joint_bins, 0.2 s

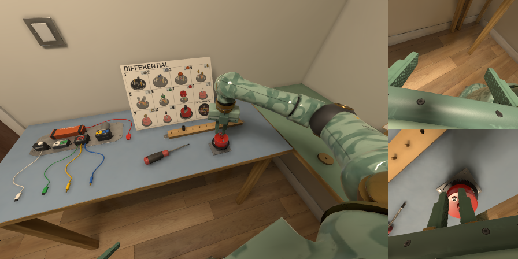R joints 66 55 -58 99 112 -118 -68, 498 -329 881, 0 0 -100, -56 -83 0, 17. L joints -16 44 -32 113 81 -19 126, 290 134 698, 45 -73 -52, -82 -57 9, 110. Torso joints 286. Base. Camera 160 -37 1323, 63 -32 -71, -45 -89 0

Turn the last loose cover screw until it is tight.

128 128 128 127 128 128 128 51 128 128 128 128 128 128 128 255 128 128 128 128
